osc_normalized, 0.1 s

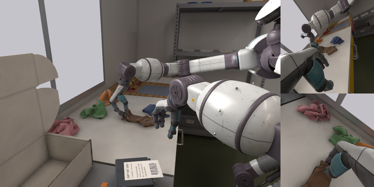R 841 -16 837, -43 0 -91, 91 0 -43, 2, tips 22 45 154, 29 66 155, 6 67 155. L 580 241 910, 6 -8 -100, -61 79 -10, 55, tips 21 -20 153, 30 -96 155, 5 -96 155. Base. Camera 538 893 1273, 21 -93 -31, -97 -23 1

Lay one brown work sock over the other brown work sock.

[-0.005, 0.000, 0.010, 0.000, 0.000, 0.000, 1.00, 0.000, 0.000, 0.000, 0.000, 0.000, 0.000, 0.000, 0.000, 0.000, 0.000, 0.000, 0.000, 0.000, 0.000, 0.000, 0.07, 0.000, 0.000, 0.000, 0.000, 0.000, 0.000, 0.000, 0.000, 0.000, 0.000, 0.000, 0.000]
